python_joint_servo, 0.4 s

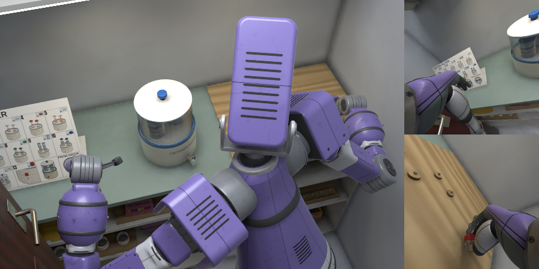R joints -24 29 54 99 52 -51 -29, 183 -626 54, -7 -26 -96, 96 -27 0, 13, tips 16 33 123, 24 61 125, 6 62 125, -10 40 63. L joints 42 55 -8 131 52 -96 33, 426 266 280, 0 1 -100, -100 10 0, 96, tips 15 13 123, 21 -106 124, 4 -106 125, -13 -107 122. Torso joints 496. Base. Camera -299 445 1307, 48 -40 -78, -67 -74 -3
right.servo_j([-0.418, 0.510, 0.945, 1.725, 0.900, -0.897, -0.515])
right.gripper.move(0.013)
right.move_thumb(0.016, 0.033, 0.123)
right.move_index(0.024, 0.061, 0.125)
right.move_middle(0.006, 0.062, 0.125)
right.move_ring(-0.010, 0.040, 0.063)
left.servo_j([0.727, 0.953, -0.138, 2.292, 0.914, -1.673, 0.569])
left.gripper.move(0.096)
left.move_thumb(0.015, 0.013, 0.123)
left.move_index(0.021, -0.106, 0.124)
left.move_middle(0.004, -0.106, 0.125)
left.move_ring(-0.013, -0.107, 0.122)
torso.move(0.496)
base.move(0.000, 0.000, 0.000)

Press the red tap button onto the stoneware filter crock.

right.servo_j([-0.507, 0.551, 0.854, 1.918, 1.154, -0.941, -0.825])
right.gripper.move(0.000)
right.move_thumb(0.017, 0.057, 0.114)
right.move_index(0.022, 0.049, 0.121)
right.move_middle(0.006, 0.049, 0.119)
right.move_ring(-0.010, 0.040, 0.059)
left.servo_j([0.721, 0.952, -0.140, 2.289, 0.911, -1.670, 0.568])
torso.move(0.497)
